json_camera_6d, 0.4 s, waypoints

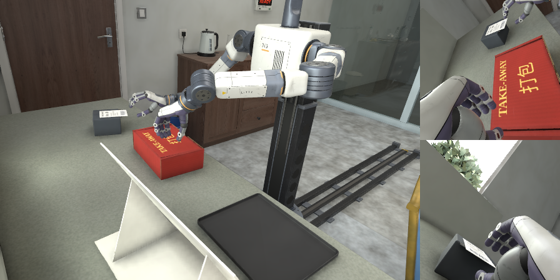R -329 -134 1314, -82 58 -2, -47 -70 -54, 40, tips 15 19 124, 21 74 125, 4 74 125, -12 75 122, -27 77 109. L -119 -17 965, -11 88 47, 84 33 -43, 30, tips 15 -24 124, 21 -69 126, 4 -69 126, -12 -70 122, -27 -72 109. Base. Camera 1366, 6 -90 -44
{"right": {"position": [-0.329, -0.134, 1.314], "rotation": [0.328, 0.431, -0.841, -0.474, -0.695, -0.541], "gripper": 0.040, "thumb": [0.015, 0.019, 0.124], "index": [0.021, 0.074, 0.125], "middle": [0.004, 0.074, 0.125], "ring": [-0.012, 0.075, 0.122], "little": [-0.027, 0.077, 0.109]}, "left": {"position": [-0.119, -0.017, 0.965], "rotation": [0.535, -0.344, 0.772, 0.838, 0.332, -0.433], "gripper": 0.030, "thumb": [0.015, -0.024, 0.124], "index": [0.021, -0.069, 0.126], "middle": [0.004, -0.069, 0.126], "ring": [-0.012, -0.070, 0.122], "little": [-0.027, -0.072, 0.109]}, "base": [0.000, 0.000, 0.000]}

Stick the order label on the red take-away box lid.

{"right": {"position": [-0.373, -0.125, 1.300], "rotation": [0.327, 0.431, -0.841, -0.474, -0.695, -0.541], "gripper": 0.039, "thumb": [0.015, 0.020, 0.124], "index": [0.021, 0.074, 0.125], "middle": [0.004, 0.073, 0.125], "ring": [-0.013, 0.074, 0.122], "little": [-0.027, 0.077, 0.109]}, "left": {"position": [-0.120, -0.016, 0.965], "rotation": [0.535, -0.344, 0.772, 0.838, 0.332, -0.433], "gripper": 0.030, "thumb": [0.015, -0.024, 0.124], "index": [0.021, -0.069, 0.126], "middle": [0.004, -0.069, 0.126], "ring": [-0.012, -0.070, 0.122], "little": [-0.027, -0.071, 0.109]}, "base": [0.000, 0.000, 0.000]}
